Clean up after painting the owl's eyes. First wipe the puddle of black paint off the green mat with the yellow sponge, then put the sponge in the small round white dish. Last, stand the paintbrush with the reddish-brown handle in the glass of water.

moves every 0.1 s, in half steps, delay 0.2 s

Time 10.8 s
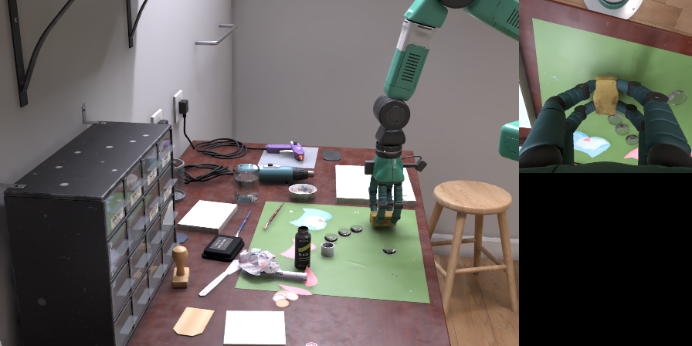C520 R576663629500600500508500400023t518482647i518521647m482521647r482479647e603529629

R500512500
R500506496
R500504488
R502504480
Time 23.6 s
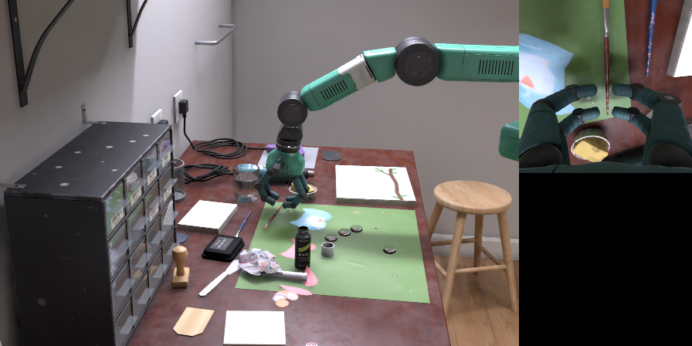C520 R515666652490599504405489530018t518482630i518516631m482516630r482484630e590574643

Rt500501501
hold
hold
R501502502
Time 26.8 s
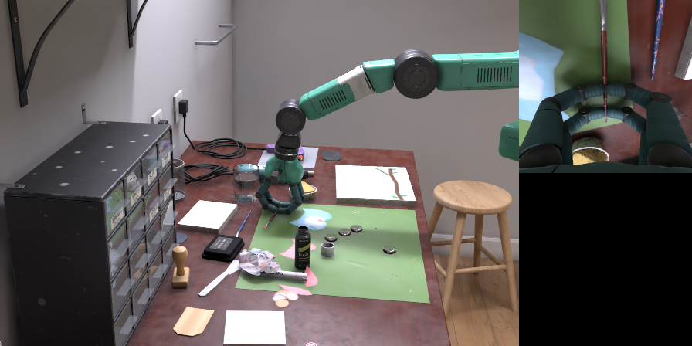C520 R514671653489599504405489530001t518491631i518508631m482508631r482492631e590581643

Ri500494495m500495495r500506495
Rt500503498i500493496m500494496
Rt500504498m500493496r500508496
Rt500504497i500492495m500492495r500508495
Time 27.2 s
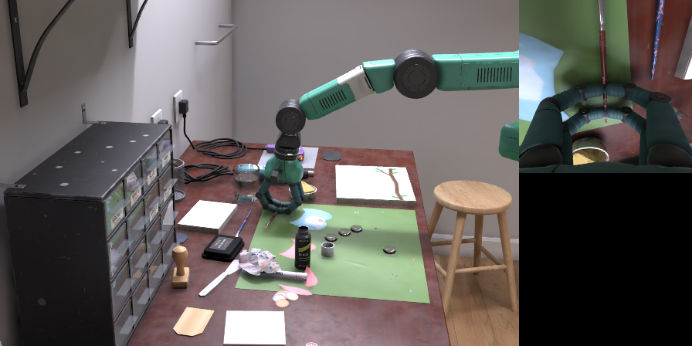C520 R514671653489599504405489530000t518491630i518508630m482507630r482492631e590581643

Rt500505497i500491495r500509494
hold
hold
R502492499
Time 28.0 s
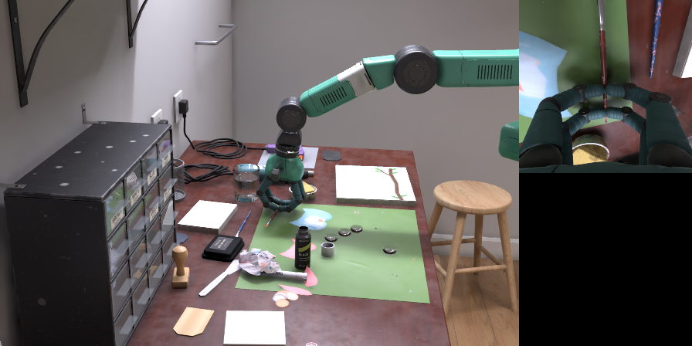C520 R515669653490599504405489529000t518491630i518508631m482507630r482492630e590577643

R522450501517480494500
R524444501522476493500
R523444502526474493500
R513450506526474493500
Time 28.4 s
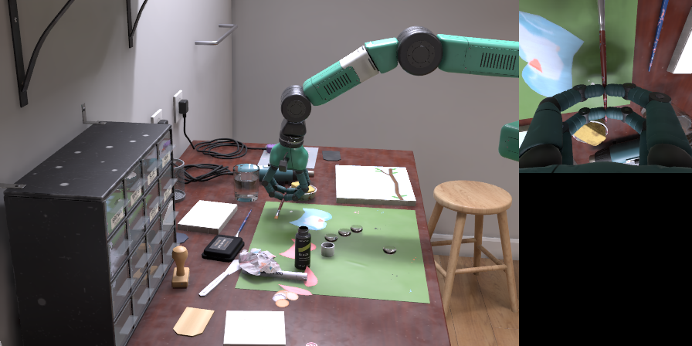C520 R518661654492599512402489518000t518491630i518508631m482507630r482492630e591568641

R504454510525474494500
R495454515526472496500
R485456521527474498500
R474456523526474500500
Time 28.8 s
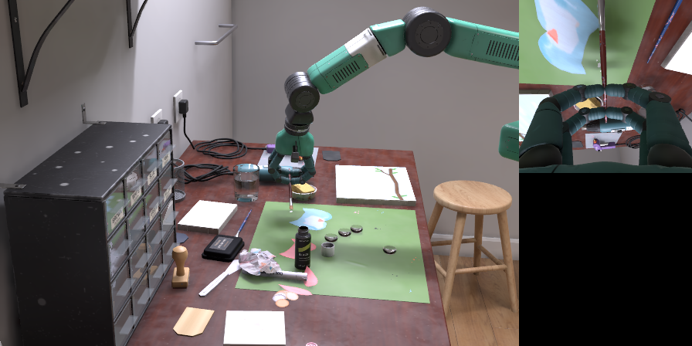C520 R520650656491595528400492497000t518491630i518508631m482507630r482492630e592556636

R466458528526474500500
R456460532527472502500
R453464534526474505500
R451466535526474507500
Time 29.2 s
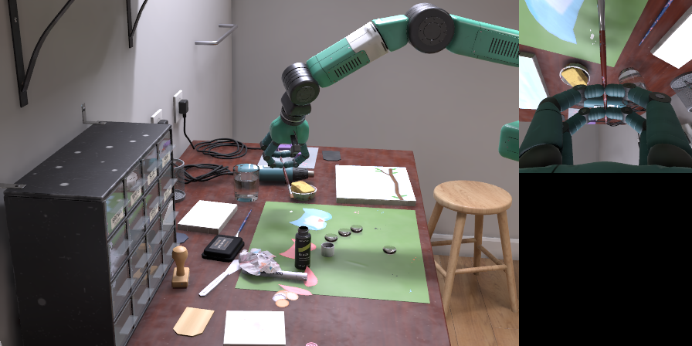C520 R514641662485589544403495476000t518491630i518508631m482507630r482492630e593554634

R453466534526474507500
R455468533526474507500
R452466532525474510500
R455468533523474511500
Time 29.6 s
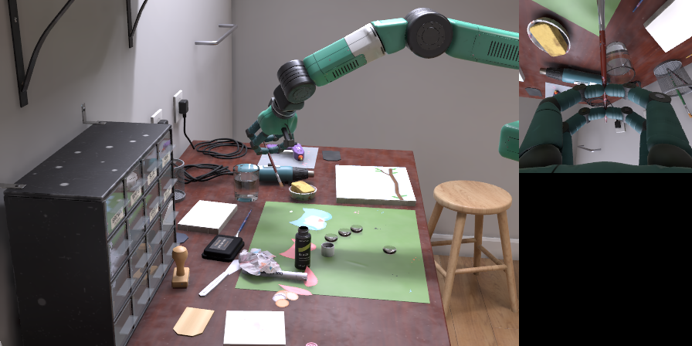C520 R503632670470577556411497455000t518491630i518508631m482507630r482492630e592557634

R455468533523474511500
R453466534523474514500
R455468533521474515500
R456468532519476516500
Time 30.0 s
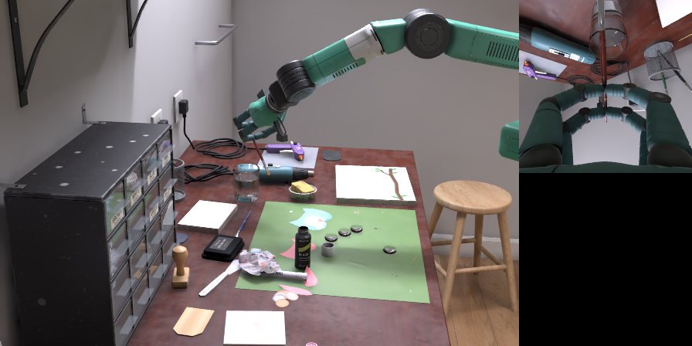C520 R494626676455566561419499441000t518491630i518508631m482507630r482492630e592557636

R460472530518478514500
R469480522515482512500
R479486515508488509500
R491492508
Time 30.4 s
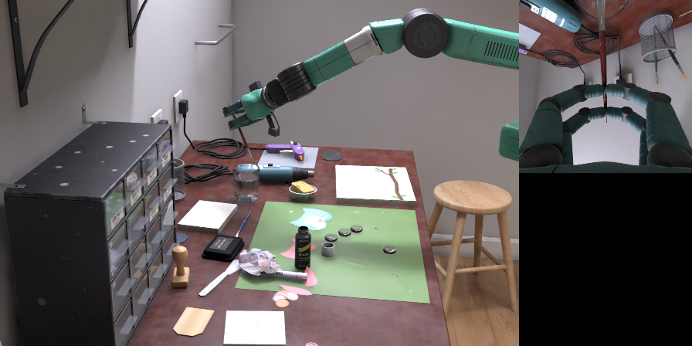C520 R484619683439552560430500428000t518491630i518508631m482507630r482492630e592557639

hold
R500500500
hold
hold
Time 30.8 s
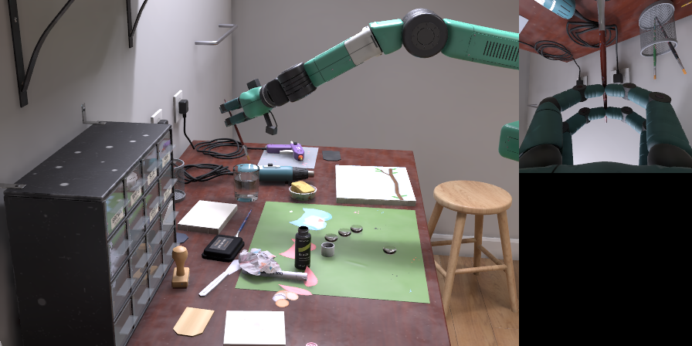C520 R482618684435549558433500426000t518491630i518507631m482507630r482492630e592558641

R499512498
R500528496
R501548494
R506560494
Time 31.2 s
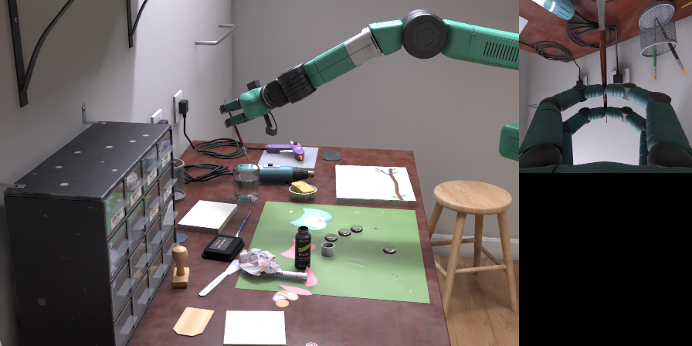C520 R482620684435549558433500426000t518491630i518507631m482507630r482492630e592558641

R507568493
R507568493
R504556495
R503542498
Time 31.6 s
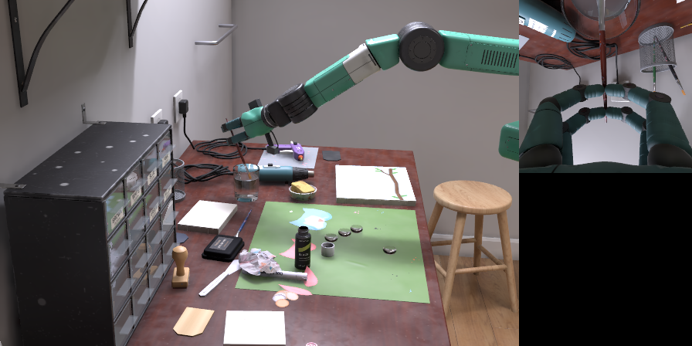C520 R483632682435549558433500426000t518491630i518507631m482507630r482492630e591565641

R502530499
R500522500i500492495m500492496r500510493
R500514500
hold
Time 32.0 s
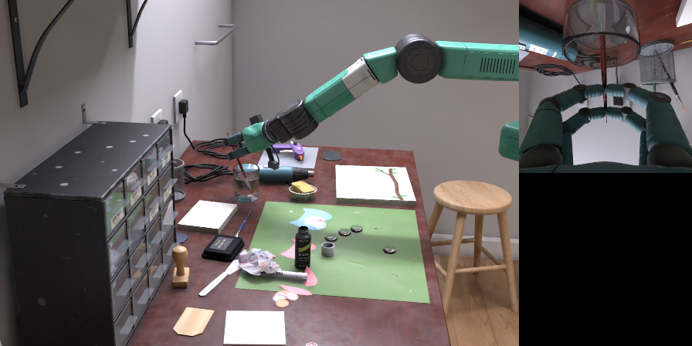C520 R484640682435549559433500426000t518491630i518508631m482507630r482492630e590572640

hold
Rt500504498i500494497m500494497r500508495
Rt500501499i500498499m500498499r500503498
Rt500499500i500501500m500501500r500499500
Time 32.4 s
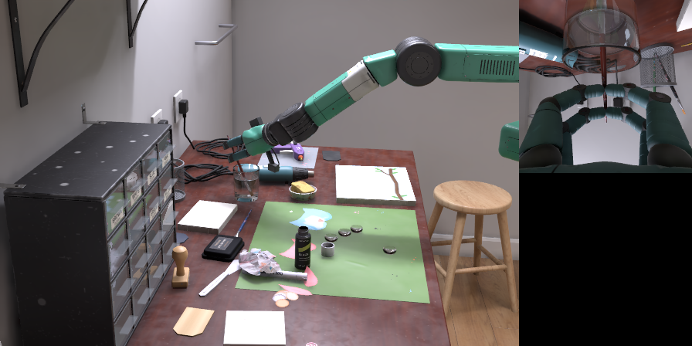C520 R484642682435549558433500426000t518491630i518508631m482507630r482492630e590573640

Rt500496500i500503500m500503500r500497500
Rt500494500i500506500m500506500r500494500
Rt500491500i500511500m500511500r500489500
Rr500491500
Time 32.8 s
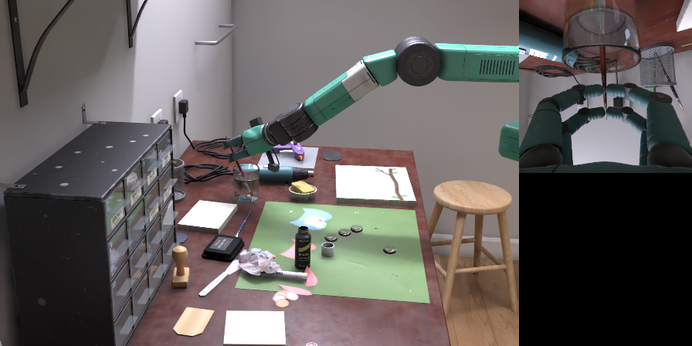C520 R484642682435549558433500426004t518489630i518509631m482509630r482491630e590573640

hold
hold
hold
R502498499t500495501i500504500m500505500r500495500
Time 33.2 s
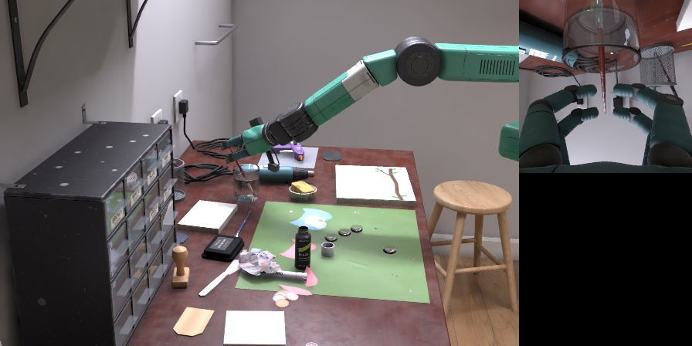C520 R484642682435549558433500426021t518482630i518519631m482518630r482482630e590573640

R506492494t500490502i500509500m500509500r500491500
R513484487
R529468475t500495500
R541456463
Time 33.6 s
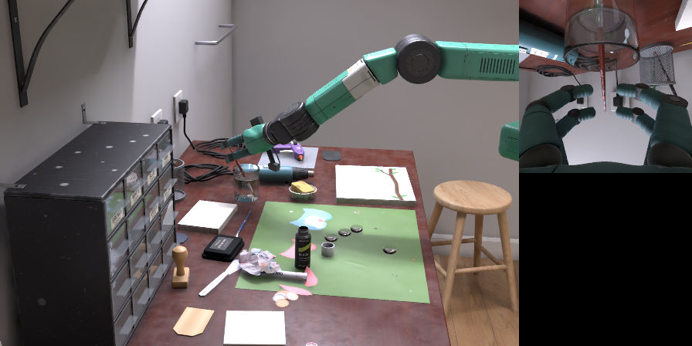C520 R485640681435549558433500426033t518475631i518524631m482524631r482476631e590572640

R546446457t500500499
R546450460
R534462472
R521476480
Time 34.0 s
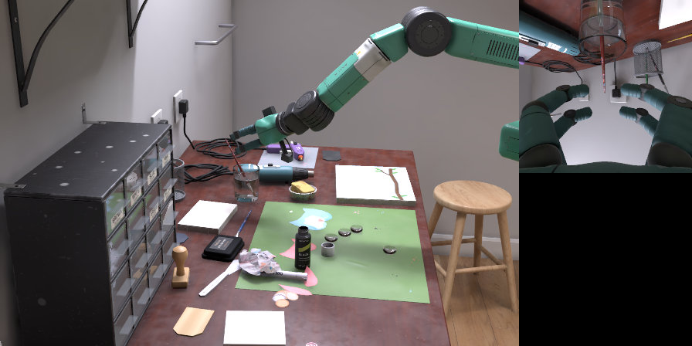C520 R493631674435548558433500426040t518472631i518528631m482528631r482472631e592556636

R509490492
hold
hold
hold
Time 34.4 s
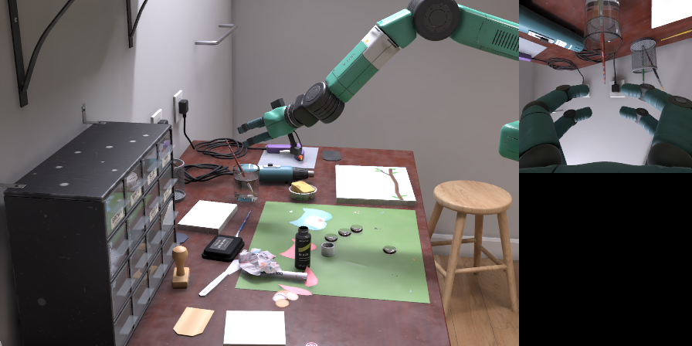C520 R497627670435549558433500426040t518472631i518528631m482528631r482472631e595547633

R500502500
hold
hold
hold
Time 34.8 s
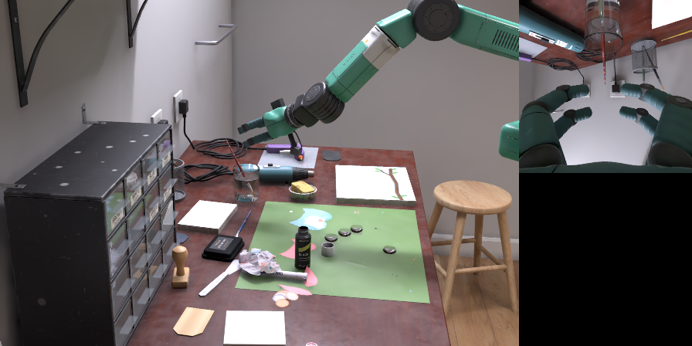C520 R497627670435549558433500426040t518472631i518528631m482528631r482472631e595547633

hold
hold
hold
hold
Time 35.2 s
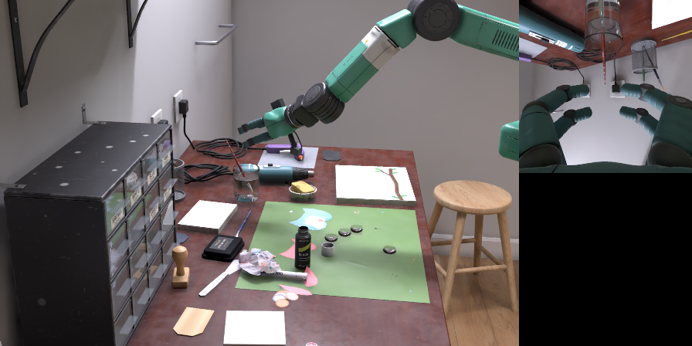C520 R497627670435549558433500426040t518472631i518528631m482528631r482472631e595547633

hold
hold
hold
hold
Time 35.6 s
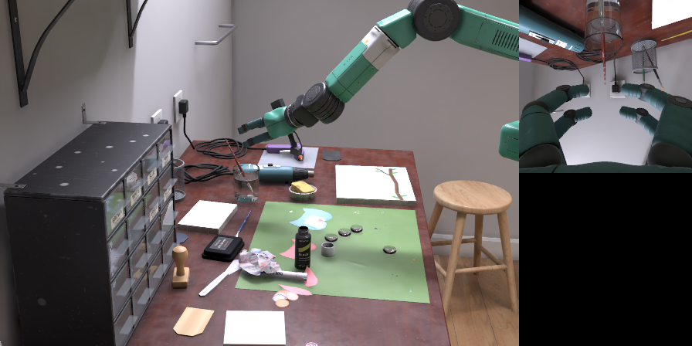C520 R497627670435549558433500426040t518472631i518528631m482528631r482472631e595547633

hold
hold
hold
hold
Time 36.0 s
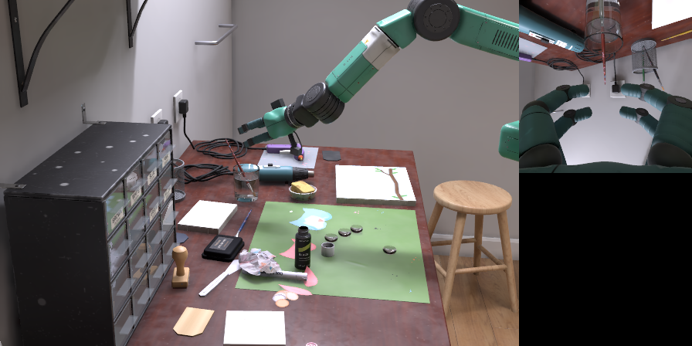C520 R497627670435549558433500426040t518472631i518528631m482528631r482472631e595547633

done
